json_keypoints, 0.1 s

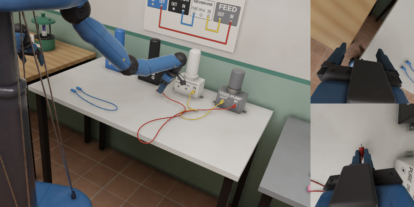R 497 -556 845, 14 36 -92, 94 -33 1, 13. L 489 179 909, 42 -4 -91, -2 -100 3, 94. Base. Camera -1056 -620 1593, 88 5 -48, 11 -99 10
{"right": {"points": [480.4, -599.3, 955.5, 480.9, -550.7, 844.5, 512.4, -561.7, 844.9]}, "left": {"points": [438.0, 183.2, 1017.3, 487.6, 121.9, 910.3, 490.2, 235.8, 907.0]}, "base": [0.0, 0.0, 0.000]}

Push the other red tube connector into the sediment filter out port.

{"right": {"points": [488.2, -561.0, 983.5, 503.0, -520.4, 871.1, 520.8, -530.2, 871.8]}, "left": {"points": [437.9, 183.8, 1017.2, 487.5, 122.4, 910.4, 490.1, 236.3, 906.9]}, "base": [0.0, 0.1, 0.000]}
